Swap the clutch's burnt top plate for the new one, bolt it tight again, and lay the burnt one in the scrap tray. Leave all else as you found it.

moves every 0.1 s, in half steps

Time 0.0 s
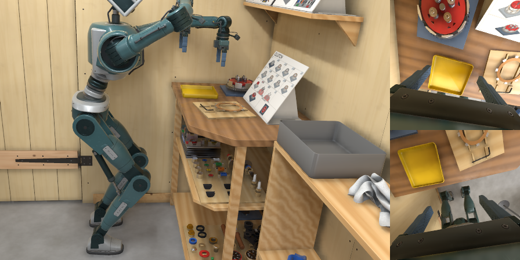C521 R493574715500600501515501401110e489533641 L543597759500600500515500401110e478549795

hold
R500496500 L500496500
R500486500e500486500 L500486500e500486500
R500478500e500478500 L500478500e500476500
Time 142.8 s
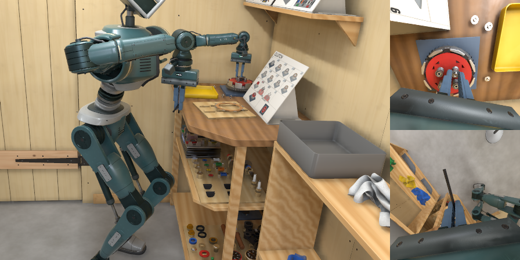C521 R494595542500600500402500518004e424555522 L573615777500600500404500527016e499572774

L498500499500612500500
L500500500500614500500
L501500498500614500500
L500500500500614500500
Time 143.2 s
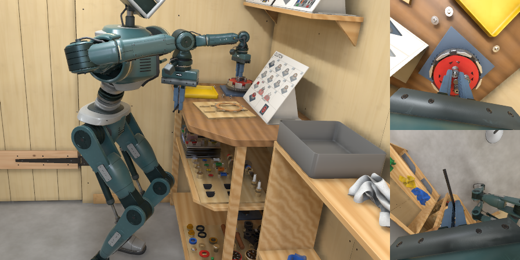C521 R494595542500600500402500518004e424555522 L572615777500600500455500589016e498572775

L500500500500614500500
L500500500500612500500
L500500500498612499500
L500500500498614499500
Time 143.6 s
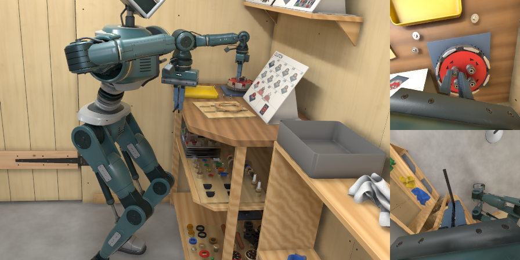C521 R494595542500600500402500518004e424555522 L572615777500600500536500593016e499572775

L500500500500614500500
L500500500501614498500e497494503
L500500500500612500500
L499500502500612500500
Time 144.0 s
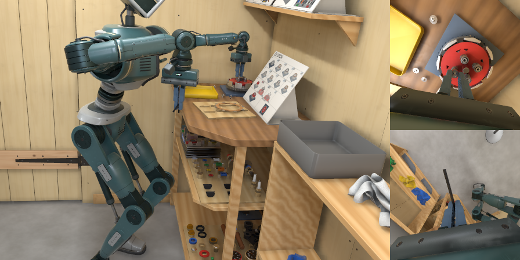C521 R494595542500600500402500518004e424554522 L572615777500600500593500536016e498572775

L500502500500614500500
L500500500498614499500
L500500500500614500500
L500500500500612500500
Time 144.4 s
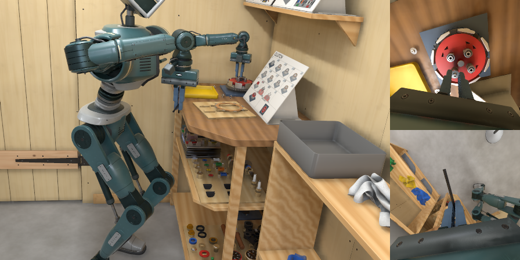C521 R494595542500600500402500518004e424555522 L572615777500600500589500455016e498572775

L500500500500612500500
L500500500500614500500
L500500500500614500500
L500500500500588500500
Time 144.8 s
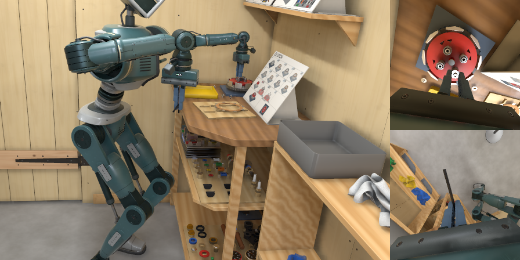C521 R494595542500600500402500518004e424555522 L572615777500600500529500404016e498572775

L500500500500544500500
hold
hold
L500500500500500500484
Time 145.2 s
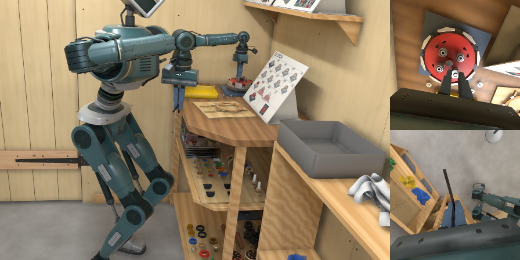C521 R494595542500600500402500518004e424554522 L572615777500600500518500402016e498572775

hold
hold
hold
L501500503500490500500
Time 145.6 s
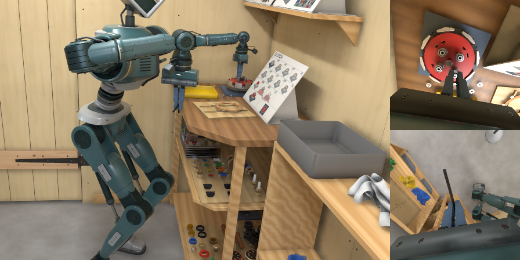C521 R494595542500600500402500518004e424554522 L572615777500600500518500402008e498572775

L501500503500452500500
L501500503500412500500
L499500502500390500500
L500500500500386500500
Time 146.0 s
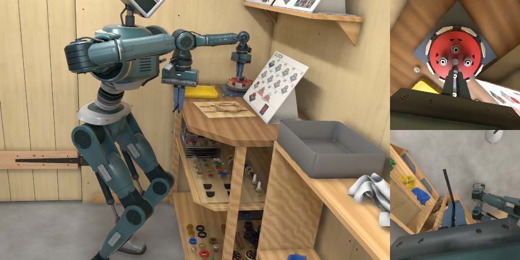C521 R494595542500600500402500518004e424554522 L572615777500600500573500432008e498572775

Re500502500 L500500500502386501500e499492502
L502500501502386501500
L502498501500386500500
L502498501500386500500
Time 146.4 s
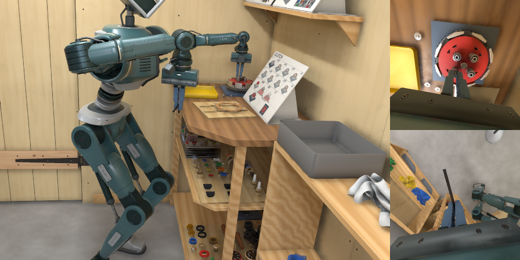C521 R494595542500600500402500518004e424555522 L572615777500600500600500498008e498571775

L502500501500386500500
L502500501500386500500
L502500501502388501500
L502500501502388501500
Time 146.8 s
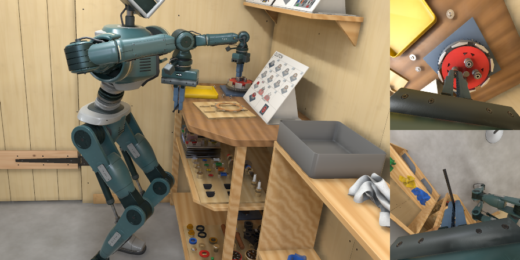C521 R494595542500600500402500518004e424555522 L572615777499600500561500579008e498572775

L502500501500386500500
L502500501501386498500
L502500501503386499500
L502500501502386501500
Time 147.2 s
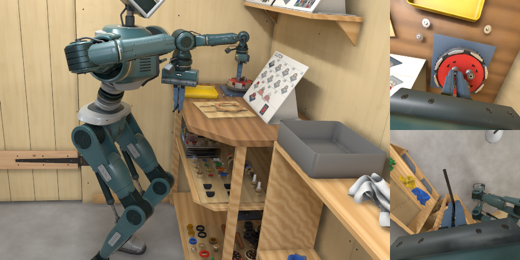C521 R494595542500600500402500518004e424555522 L572615777500600500482500598008e498572775

L502500501500386500500
L502500501500388500500
L501500503500388500500
L501500503502386501500
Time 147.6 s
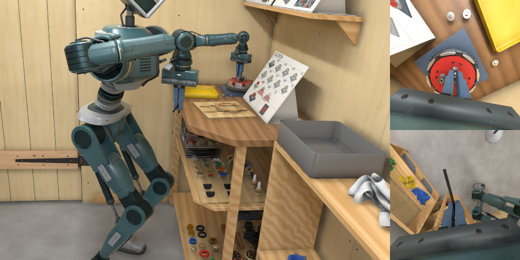C521 R494595542500600500402500518004e424555522 L572615776500600499415500553008e498572775

L501500503502386501500
L501500503502386501500
L501500503500386500500
L501498503500386500500e499494502
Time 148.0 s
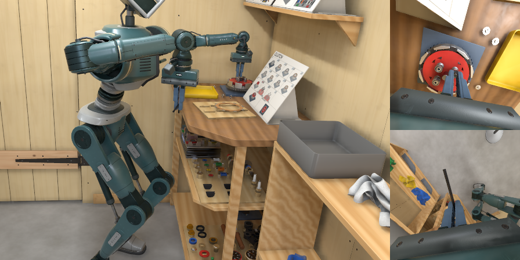C521 R494595542500600500402500518004e424555522 L572615776500600500404500472008e498572775

L501498503502386501500
L501496503502386501500
L501494503502388501500
L499494502500394500500
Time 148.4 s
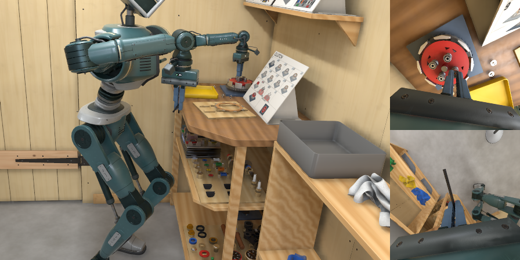C521 R494595542500600500402500518004e424554522 L573614777500600500455500411008e499572774

L500498500500432500500
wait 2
L500500500500500500500
hold
L500498500
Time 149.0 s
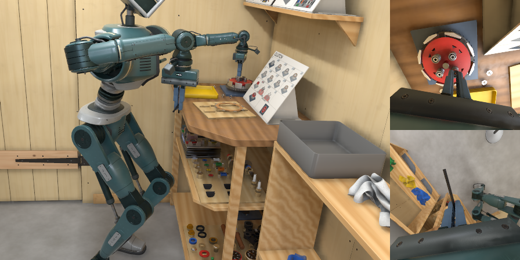C521 R494595542500600500402500518004e424554522 L572614777500600500474500403008e499572774

L500486500
L500472500500502500500
L497464492500512500500
L493466480500528500500
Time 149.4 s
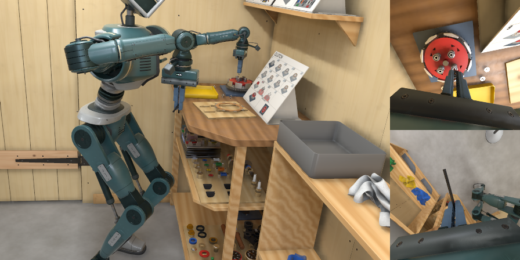C521 R494595542500600500402500518004e424554522 L572609776500600500468500405008e499571774

L487482464500558500500
L482502454500586500500
L481516447500598500500
L480522444500600500500
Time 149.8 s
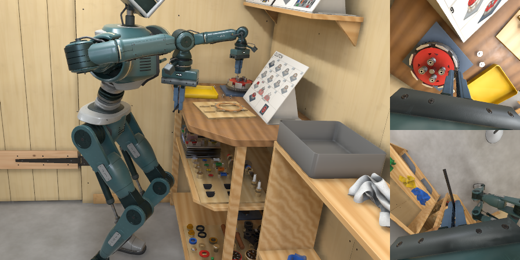C521 R494595542500600500402500518004e424554522 L568609765500600501419501442008e496571776

L479522441500600500500
L479522441499602502500
L479520441499602502500
L478520443497600501500
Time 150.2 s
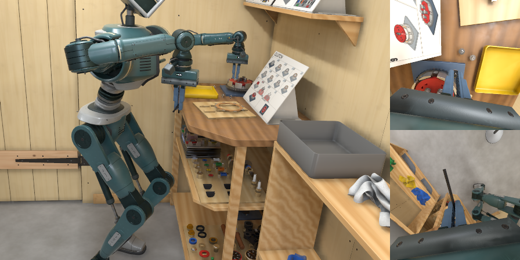C521 R494595542500600500402500518004e424554522 L564614753500600501401500513008e494571777

L478522443498600499500
L481522442498602499500
L480522444500602500500
L481522447500598500500
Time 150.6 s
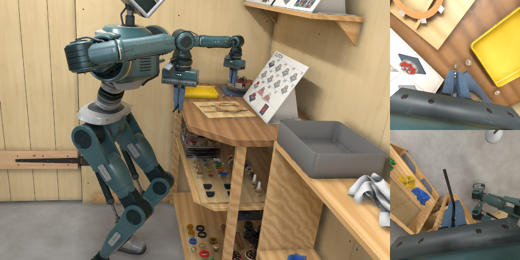C521 R494595542500600500402500518004e424554522 L559619741500600500436500577008e494572777

L484526454500588500500
L488534462500572500500
L491546475500542500500
L495556487
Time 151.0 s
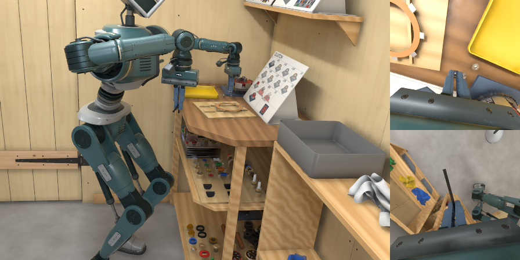C521 R494595542500600500402500518004e424554522 L557627734500600501474500597008e495573776

L498550495498502499500
L499538497e502498501
L500526500500500500500
L502520501
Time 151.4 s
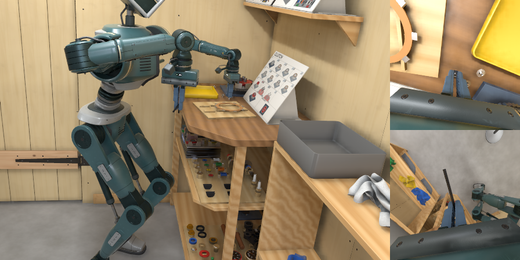C521 R494595542500600500402500518004e424554522 L557635733500600500474500597008e495574776

hold
L500504500
hold
hold
L500502500
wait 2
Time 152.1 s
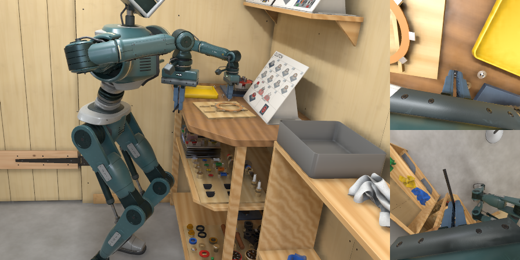C521 R494595542500600500402500518004e424554522 L557636733500600500474500597008e495574776

L500500500500500500520
hold
L500498500
L500494500
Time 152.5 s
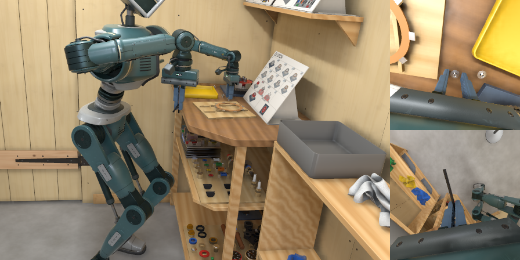C521 R494595542500600500402500518004e424554522 L557636733500600500474500597028e495574776

L500484500
L501474503
L509464515500508500500
L517458531500520500500
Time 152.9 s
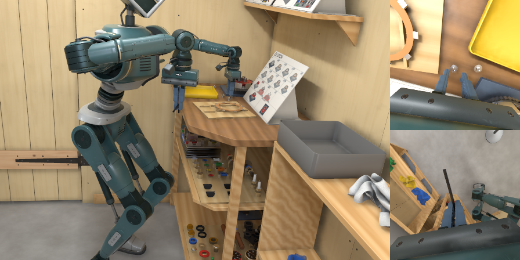C521 R494595542500600500402500518004e424554522 L558629735500600500478500598028e495573776

L530456554500532500500
L540458571500542500500
L550454584500550500500
L552452589500556500500
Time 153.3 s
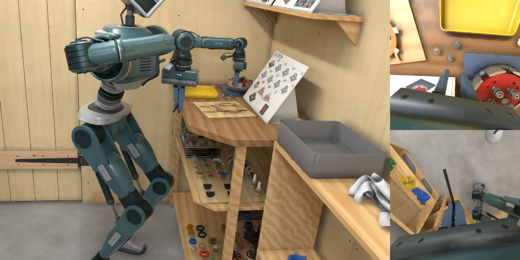C521 R494595542500600500402500518004e424554522 L567620751500600500510500599028e496572776

L553450591500558500500
L552450593500556500500
L551454586501552498500e543492475
L546462578503546499500e545488469
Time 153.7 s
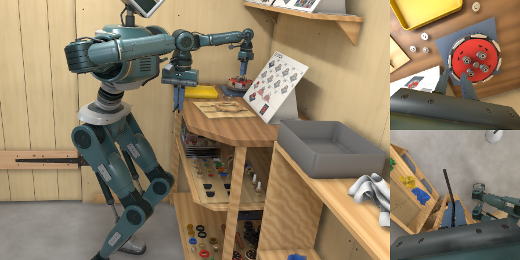C521 R494595542500600500402500518004e424555522 L578610770500600499548501588028e504572771

L536480560503538499500e542488472
L525502543503528499500
L515516526503516499500
L505522509
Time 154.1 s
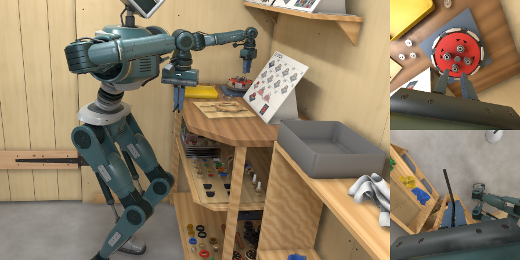C521 R494595542500600500402500518004e425555522 L582610778500600500562501578028e510571767

L502516501
hold
hold
hold
L498510499
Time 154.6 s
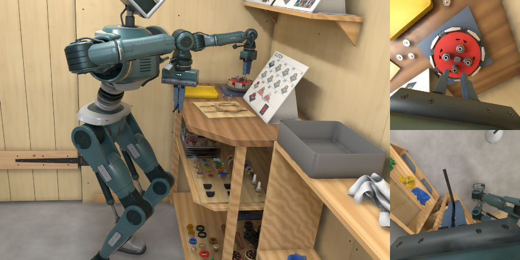C521 R494595542500600500402500518004e425555522 L582612778500600500562500578028e510571767

L498520499
L498526499
L500526500
L500524500
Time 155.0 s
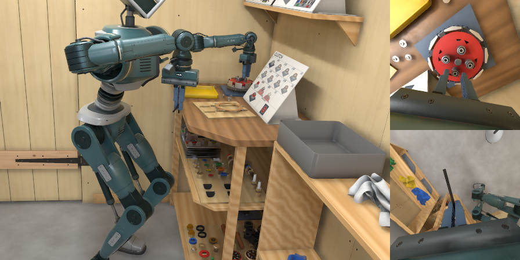C521 R494595542500600500402500518004e425555522 L582616778500600500562500578028e509573768

L500522500
hold
L500504500
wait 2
L500500500500500500472
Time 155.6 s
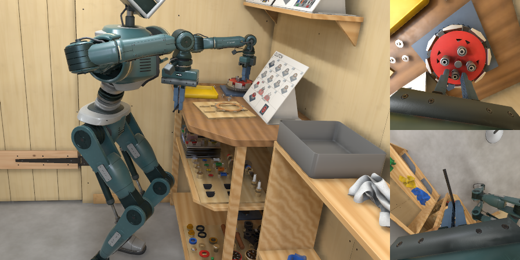C521 R494595542500600500402500518004e425555522 L582619778500600500562500578028e508573768

hold
hold
hold
hold
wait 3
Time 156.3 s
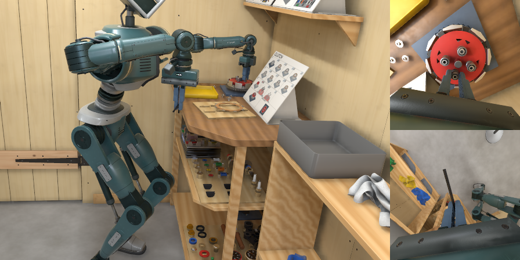C521 R494595542500600500402500518004e425555522 L582619778500600500562500578018e508573768

L500492500
L500480500
L500462500
L498446499
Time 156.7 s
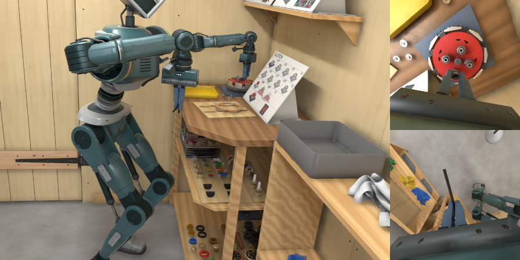C521 R494595542500600500402500518004e425555522 L582615778500600500562500578018e509572767

L481444505
L452454517
L421480528
L401514535
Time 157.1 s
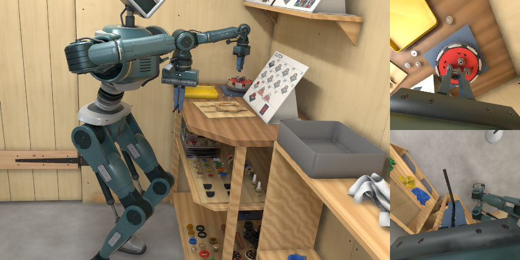C521 R494595542500600500402500518004e425555522 L570607782500600501562499578018e500570773

L392536535
L388542536
L388540536
L388540536e388472520
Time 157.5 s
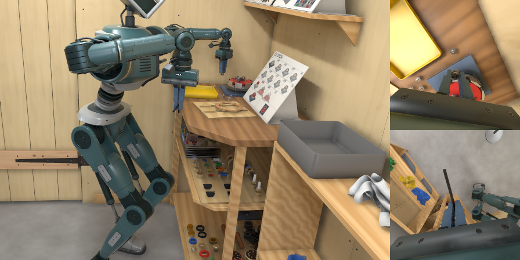C521 R494595542500600500402500518004e425555522 L547615789500600501562499578018e475565783

L397544533e398480510
L410552528e412486502
L435558521
L468560510
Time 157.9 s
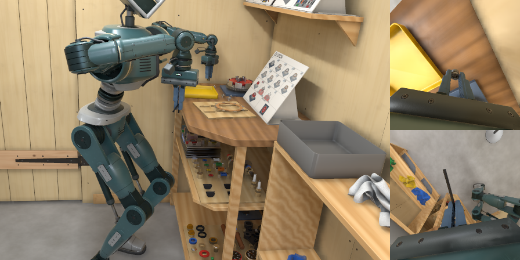C521 R494595542500600500402500518004e425555522 L530626795500600500562500578018e457561784

L490554504
L497542501
L500530500
L500522500
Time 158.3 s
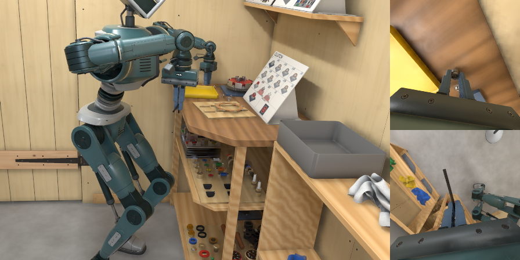C521 R494595542500600500402500518004e425555522 L529635795500600500562500578018e457561784

L500514500
hold
L500502500
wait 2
L500502500498500499510
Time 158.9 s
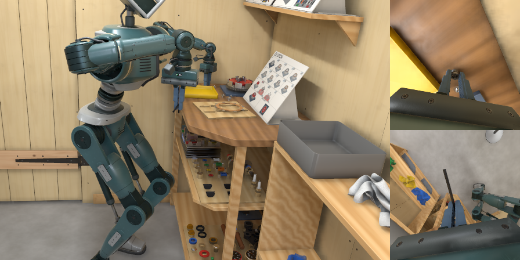C521 R494595542500600500402500518004e425555522 L529636795500600500562500578018e458561784

L500500500
L502496501
L502492501
L500484500
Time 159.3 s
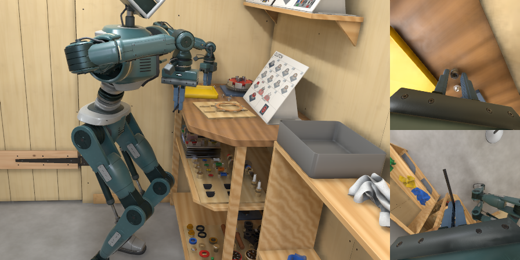C521 R494595542500600500402500518004e425555522 L529635795500600500562500578028e457561784

L500470500
L505450498
L517438496500504500500
L544440494500534500500e536512502
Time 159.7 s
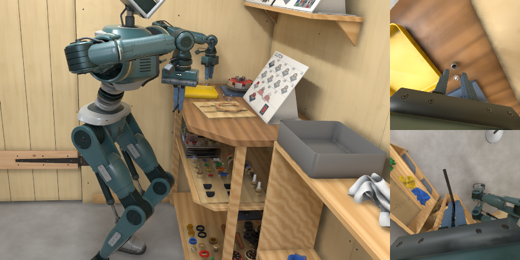C521 R494595542500600500402500518004e425555522 L532624794500600500565500576028e457560784

L571448491500568500500e565522501
L597456486500590500500e593528495
L610462485502600501500
L617462484501602498500
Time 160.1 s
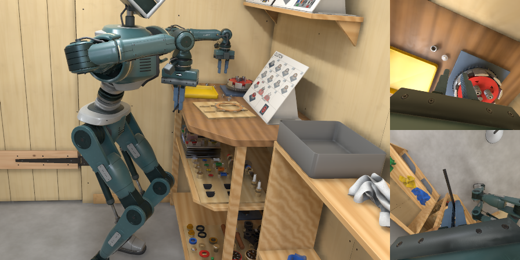C521 R494595542500600500402500518004e425555522 L553614792500600500598500519028e476566783

L615464483501602498500
L608466484501596498500
L599470485503586499500
L581486488503570499500
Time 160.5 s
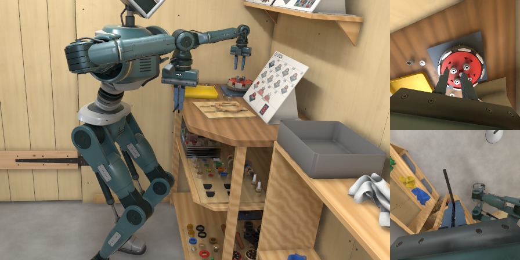C521 R494595542500600500402500518004e425555522 L575608788500600499589500454028e502570773

L560504492503554499500
L533518499503530499500
L512524503
L501518503
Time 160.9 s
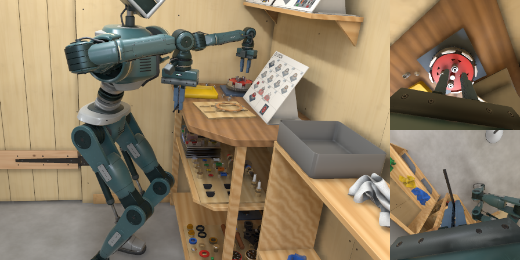C521 R494595542500600500402500518004e424555522 L581611787500600500578500438028e511570766

hold
hold
hold
L499510502
L501520503
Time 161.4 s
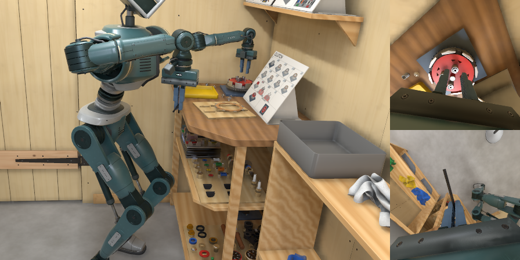C521 R494595542500600500402500518004e424555522 L581612788500600500579500438028e510571766

L502526501
L501528498
L500526500
L500520500
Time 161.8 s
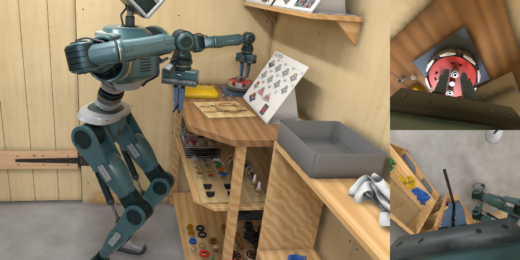C521 R494595542500600500402500518004e425555522 L581617788500600500579500438028e510573767

L500512500
hold
hold
hold
L500500500500500500472
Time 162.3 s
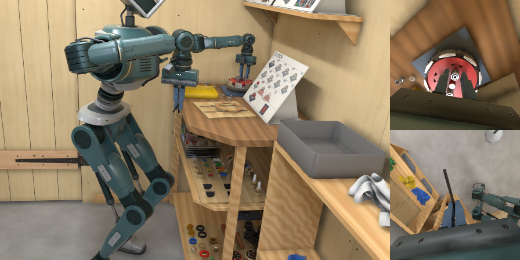C521 R494595542500600500402500518004e425555522 L581619788500600500579500438028e509573767

hold
hold
hold
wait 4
L500492500
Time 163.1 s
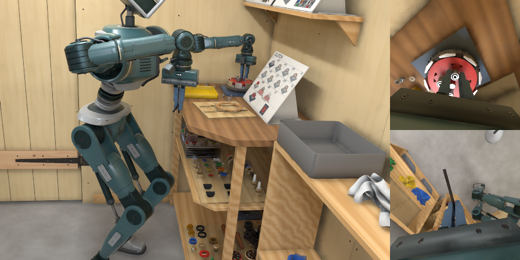C521 R494595542500600500402500518004e425555522 L581619788500600500579500438018e509573767

L500478500
L501460498
L499442497
L488440482
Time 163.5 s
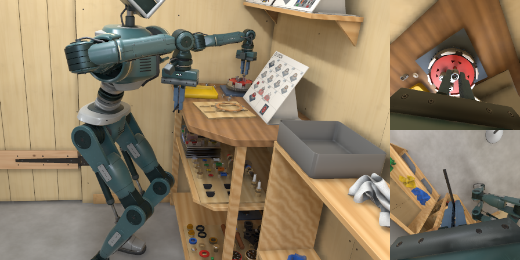C521 R494595542500600500402500518004e425555522 L581612788500600500579500438018e510571766

L468456456
L450482434
L438510416
L430530404
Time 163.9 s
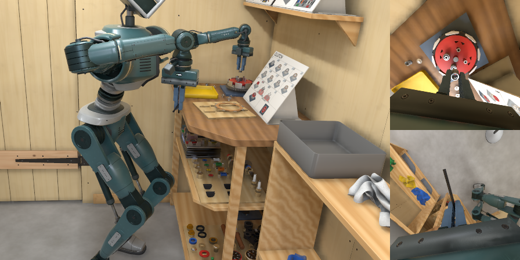C521 R494595542500600500402500518004e425555522 L572607775501600501579500438018e499570774

L425538399
L425538399
L425538399
L427538400
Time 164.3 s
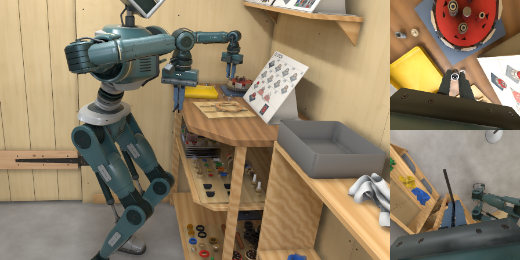C521 R494595542500600500402500518004e425555522 L556614754501600501579500438018e486568780

L428538398
L429536401
L433536407
L442538422
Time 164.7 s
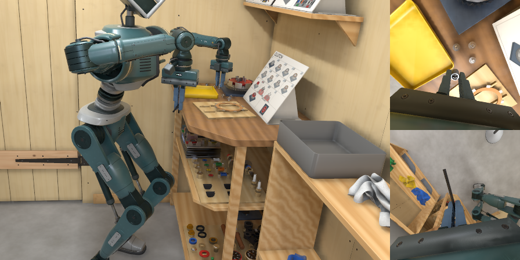C521 R494595542500600500402500518004e425555522 L541622733501600501579500438018e484567781

L460548444
L477552467
L491544485
L497534497
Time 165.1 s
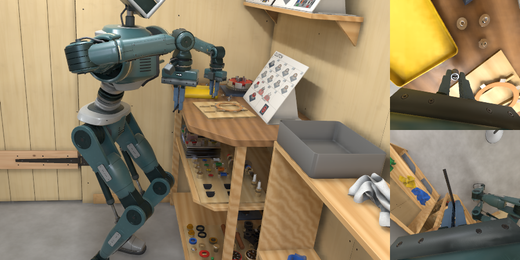C521 R494595542500600500402500518004e425555522 L535632725500600500579500438018e486569781

L500526500
L500518500
L502510501
hold
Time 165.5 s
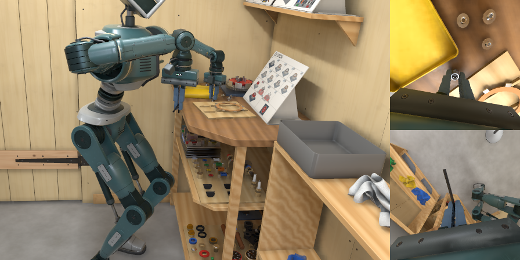C521 R494595542500600500402500518004e425555522 L535636725500600500579500438018e486569780

L500500500
hold
hold
L500502500
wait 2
L500502500500500500510
L500500500
